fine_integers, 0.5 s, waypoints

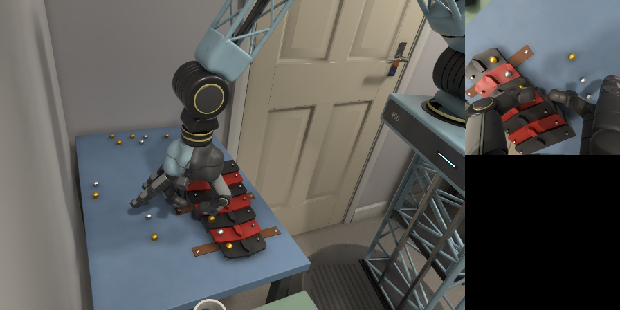R 704 115 54, 0 0 -100, 94 -34 0, 24, tips 0 -25 158, 30 117 164, 0 22 160, -30 118 162. Camera 743 665 555, -17 -83 -54, -99 13 11
70363,11514,5436,25698,18030,53,2416,0,-2513,15772,3034,11664,16398,0,2233,16023,-3034,11812,16241

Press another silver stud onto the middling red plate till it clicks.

79936,8888,3945,26394,16996,-11,2412,0,-2530,15803,3034,12468,15652,0,2262,16026,-3034,12430,15681
